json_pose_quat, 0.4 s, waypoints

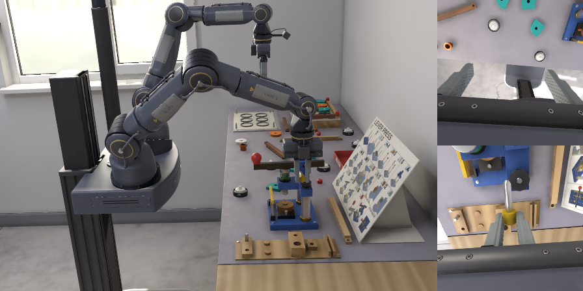R 585 -235 189, 1 -2 -100, 100 -1 1, 18. L 497 218 411, 0 0 -100, 0 -100 0, 110. Base. Camera 409 -1522 772, -5 94 -34, 100 4 -5
{"right": {"position": [0.585, -0.235, 0.189], "rotation": [0.008, 0.709, 0.705, -0.004], "gripper": 0.018}, "left": {"position": [0.497, 0.218, 0.411], "rotation": [0.000, 1.000, 0.000, -0.001], "gripper": 0.110}, "base": [0.000, 0.000, 0.000]}

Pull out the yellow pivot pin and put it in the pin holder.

{"right": {"position": [0.513, -0.325, 0.084], "rotation": [0.041, 0.708, 0.704, -0.041], "gripper": 0.000}, "left": {"position": [0.497, 0.219, 0.411], "rotation": [0.000, 1.000, 0.000, 0.000]}, "base": [0.000, 0.000, 0.001]}
